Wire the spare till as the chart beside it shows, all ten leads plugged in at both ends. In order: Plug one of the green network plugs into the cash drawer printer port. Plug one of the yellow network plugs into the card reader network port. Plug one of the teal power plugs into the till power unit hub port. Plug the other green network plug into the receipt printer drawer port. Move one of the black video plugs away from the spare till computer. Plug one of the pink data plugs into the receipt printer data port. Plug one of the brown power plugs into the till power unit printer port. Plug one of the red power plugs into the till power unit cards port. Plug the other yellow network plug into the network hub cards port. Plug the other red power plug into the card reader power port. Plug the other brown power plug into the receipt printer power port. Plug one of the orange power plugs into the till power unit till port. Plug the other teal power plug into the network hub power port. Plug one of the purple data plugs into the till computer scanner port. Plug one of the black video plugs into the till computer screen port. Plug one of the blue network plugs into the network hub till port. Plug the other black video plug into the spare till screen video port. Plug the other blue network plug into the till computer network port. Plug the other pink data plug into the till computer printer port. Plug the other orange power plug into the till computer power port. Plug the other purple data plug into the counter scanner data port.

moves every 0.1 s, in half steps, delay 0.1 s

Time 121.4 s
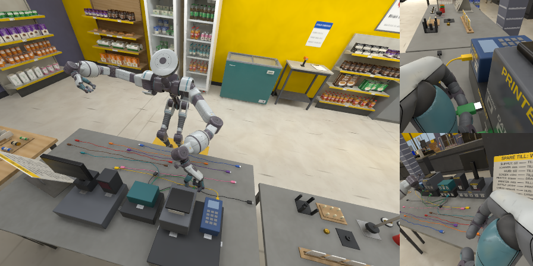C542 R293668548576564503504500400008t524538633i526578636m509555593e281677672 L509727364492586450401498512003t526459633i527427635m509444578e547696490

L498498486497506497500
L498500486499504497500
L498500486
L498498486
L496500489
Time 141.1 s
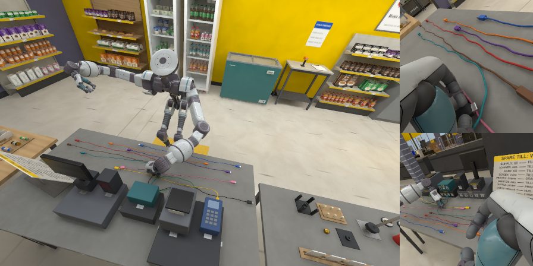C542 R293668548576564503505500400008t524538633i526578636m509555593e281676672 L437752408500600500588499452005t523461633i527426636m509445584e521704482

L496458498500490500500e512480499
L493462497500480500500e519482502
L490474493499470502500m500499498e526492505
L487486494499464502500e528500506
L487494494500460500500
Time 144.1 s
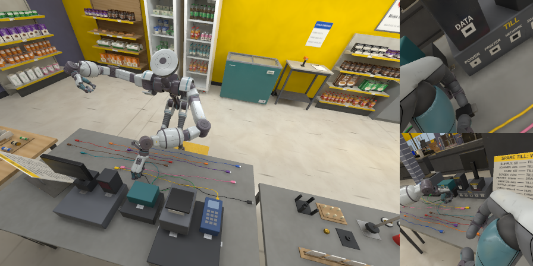C542 R293668548576565504505500400008t524538633i526578636m509555593e281677672 L412745399499600501519500598005t523461633i527426636m509444578e518699480

L447522511e455510493
L451522511498500499500e459510494
L459516508
L469514505
L476510504
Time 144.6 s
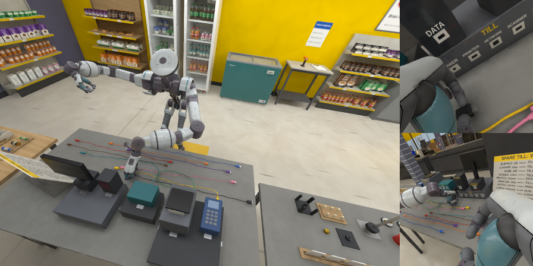C542 R293668548576565504505500400008t524538633i526578636m509555593e281676672 L401750402500600500518500598005t523461633i527426636m509444578e510701479

L480510504
hold
L495502502
hold
hold
L501500498
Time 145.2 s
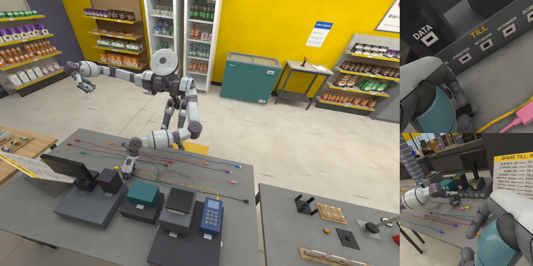C542 R293668548576564503505500400008t524538633i526578636m509555593e281676672 L396752402500600500518500598005t523461633i527426636m509444578e506702479

L505498489500496500500
L508498482500492500500
L512500479500490500500
L511504481500490500500
L509504486
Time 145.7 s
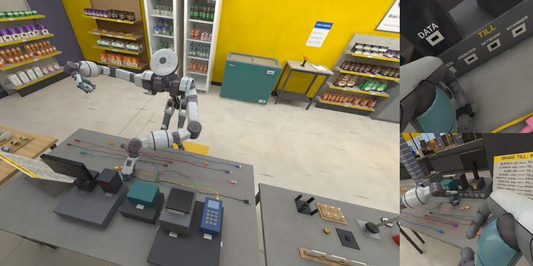C542 R293668548576564503504500400008t524538633i526578636m509555593e281676672 L398752399500600500513500599005t523461633i527426636m509444578e505702479

hold
hold
hold
L500500500t504481491i503519489
Lt501493498i501507497
Lt500501500i499500500
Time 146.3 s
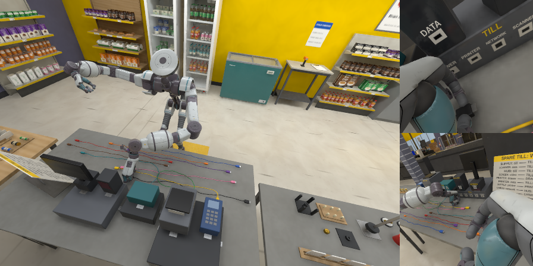C542 R293668548576564503505500400008t524538633i526578636m509555593e281676672 L399752398500600500511500599005t523461633i528426636m509444578e505702479

Li499499500
Lt500501500i500499500
Lt500501500i500499500
Lt500503499i500497499
Lt501507500i499491499m500501504
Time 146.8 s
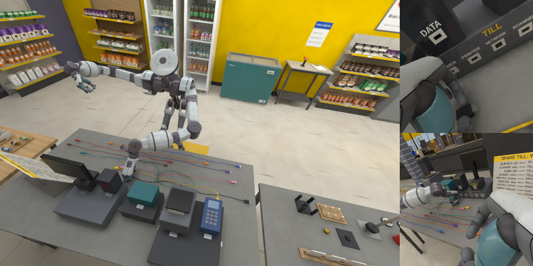C542 R293668548576564503505500400008t524538633i526578636m509555593e281676672 L399752398500600500511500599009t522464633i527423636m509444578e505702479

Lt502505500i499493499m500502508
Lt502502500m500501510
Lt501498500i499500500m500500509
Lm500500506
L500496500m500500504
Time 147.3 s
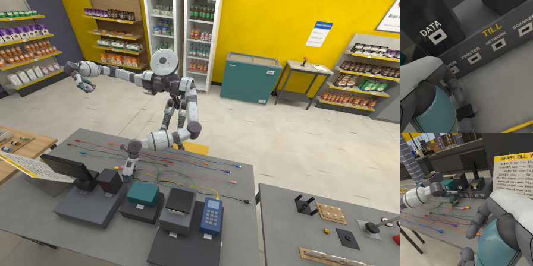C542 R293668548576564503505500400008t524538633i526578636m509555593e281676672 L399752398500600500511500599016t524468633i526417635m509446590e505702479

L499482502
L500464504e506480496
L504446511501498507500e521480498
L509440519501496516500e539484502
L513442530501494527500
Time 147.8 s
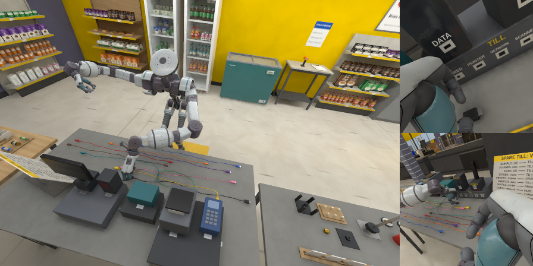C542 R293668548576564503504500400008t524538633i526578636m509555593e281677672 L399744399497600500510500599015t524467633i526417636m509446593e506700478

L516446538500494533500
L518450543502494538500
L517450545501492540500
L517452545503492541500
L515452544502494538500e568522529
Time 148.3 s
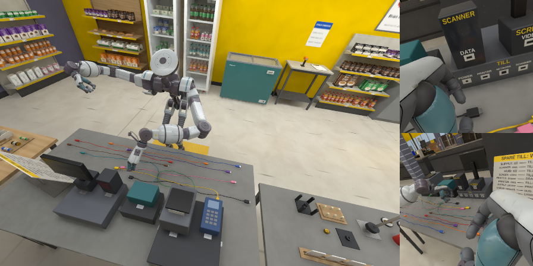C542 R293668548576564503504500400008t524538633i526578636m509555593e281677672 L402730409467594499504503600015t524467633i526417636m509446593e523703482

L515456540503494537500e562518528
L512460536502494534500
L509470528503496528500
L506480520502498519500
L502490510500498509500
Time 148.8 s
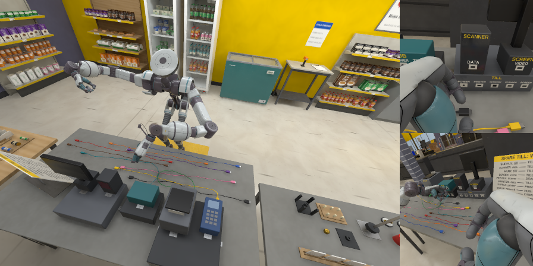C542 R293668548576564503504500400008t524538633i526578636m509555593e281676672 L404720418442582498498502600015t524467633i526417636m509446593e538708489

hold
L500500500
hold
hold
Le505486498
Le513466495
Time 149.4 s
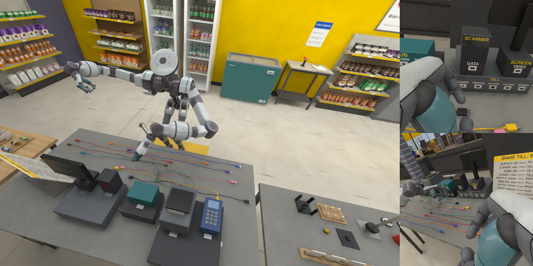C542 R293668548576564503505500400008t524538633i526578636m509555593e281676672 L404719419441580497497501600015t524467633i526417636m509446593e539709490

Le516452494
Le516448494
L500500500e514446493
Le511448494
Le511458496
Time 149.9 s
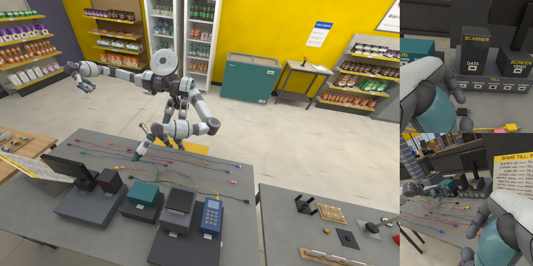C542 R293668548576564503504500400008t524538633i526578636m509555593e281677672 L404719419441580497497502600015t524467633i526417636m509446593e543696488

hold
L500502500502500501500
hold
hold
hold
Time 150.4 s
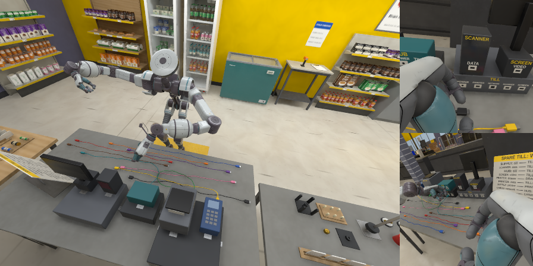C542 R293668548576564503504500400008t524538633i526578636m509555593e281677672 L404719419440580498497501600015t524467633i526417636m509446593e543693488

L490500502499500506500
L479504503500498513500
L467520505500496520500
L459536503500496524500
L462556502501498518500e484552506
L473568501500498509500e484546506
